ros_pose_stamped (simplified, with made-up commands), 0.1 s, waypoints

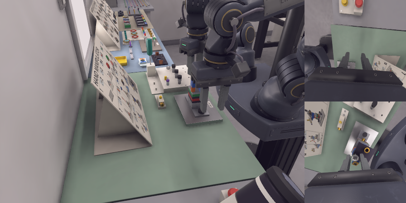R 351 63 966, 0 0 -100, -87 -49 0, 29. L 380 306 983, 0 0 -100, 100 0 0, 36. Base. Camera 587 753 1323, -10 -82 -56, -99 14 -4
right_pose: {position: {x: 0.3507, y: 0.0628, z: 0.9656}, orientation: {x: 0.864, y: -0.503, z: -0.001, w: 0.001}}
right_gripper: {position: 0.0289}
left_pose: {position: {x: 0.3796, y: 0.3063, z: 0.9832}, orientation: {x: 0.705, y: 0.709, z: -0.002, w: 0.001}}
left_gripper: {position: 0.0363}
base: {forward: 0.0000, left: 0.0000, turn_left: 0.000}

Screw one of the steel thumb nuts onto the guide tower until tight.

right_pose: {position: {x: 0.3501, y: 0.0624, z: 0.9652}, orientation: {x: 0.983, y: -0.183, z: -0.003, w: 0.001}}
left_pose: {position: {x: 0.3795, y: 0.3070, z: 0.9830}, orientation: {x: 0.708, y: 0.706, z: 0.000, w: -0.001}}
base: {forward: 0.0007, left: 0.0003, turn_left: 0.000}
